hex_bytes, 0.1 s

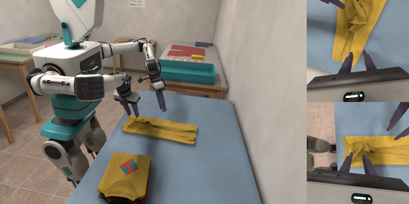R -95 594 925, 19 93 31, 91 -5 -40, 40. L 73 584 980, 27 95 -16, -23 23 95, 39. Base. Camera 691, 1 49 87, 100 -3 0

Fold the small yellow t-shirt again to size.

7D97F27F181C7D379FABE86B8787CA7F5847754AB9800800800
